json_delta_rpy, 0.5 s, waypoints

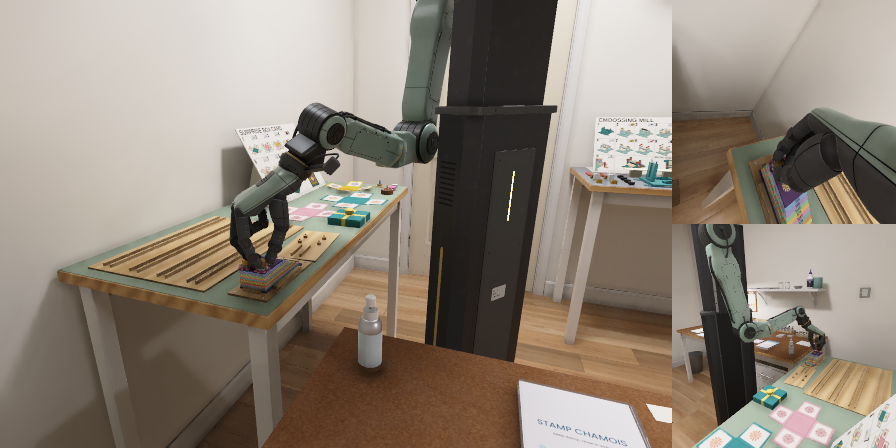R -59 519 75, 0 0 -100, 21 98 0, 4, tips 19 45 148, 31 68 150, 7 68 149, -13 51 68. Base. Camera -705 721 342, 84 -46 -30, -49 -87 -1

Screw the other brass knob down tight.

{"arm": {"position": {"x": -0.4, "y": 1.3, "z": 0.3}, "rotation": {"roll": -0.1, "pitch": 0.0, "yaw": -39.3}, "grip": 0.00, "thumb": {"thumb_x": 1.8, "thumb_y": 9.2, "thumb_z": -2.5}, "index": {"index_x": -0.9, "index_y": -5.4, "index_z": -2.0}, "middle": {"middle_x": 0.0, "middle_y": -2.5, "middle_z": -1.0}, "ring": {"ring_x": 0.0, "ring_y": 0.0, "ring_z": -0.1}}, "base": {"forward": 0.1, "left": 0.0, "turn_left": 0.0}}
